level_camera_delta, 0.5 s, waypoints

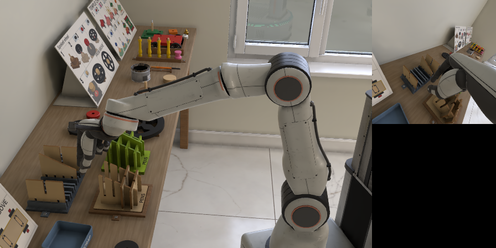R -292 858 1186, -29 95 -4, -34 -7 94, 1, tips 21 50 177, 22 83 178, 9 61 105, -14 57 94, -30 55 84. Base. Camera 1023, 1 52 86, 100 -1 0

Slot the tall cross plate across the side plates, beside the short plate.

R443523489489544539499t500500500i501500500m500500500r500500500l500500500 B500500500
